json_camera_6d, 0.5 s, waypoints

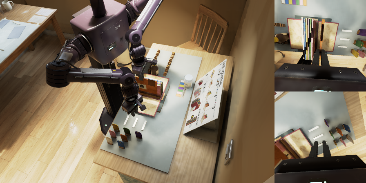R -15 118 1165, 10 61 79, -69 61 -39, 14. L 25 -81 1248, 11 60 79, -37 76 -53, 5. Base. Camera 1185, -10 -61 -79
{"right": {"position": [-0.015, 0.118, 1.165], "rotation": [0.720, 0.502, -0.480, -0.687, 0.615, -0.387], "gripper": 0.014}, "left": {"position": [0.025, -0.081, 1.248], "rotation": [0.923, 0.234, -0.305, -0.369, 0.763, -0.531], "gripper": 0.005}, "base": [0.000, 0.000, 0.000]}

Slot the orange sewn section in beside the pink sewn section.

{"right": {"position": [-0.015, 0.117, 1.165], "rotation": [0.720, 0.502, -0.480, -0.687, 0.614, -0.389], "gripper": 0.014}, "left": {"position": [0.041, -0.069, 1.305], "rotation": [0.925, 0.230, -0.303, -0.365, 0.760, -0.538], "gripper": 0.000}, "base": [0.000, 0.000, 0.000]}
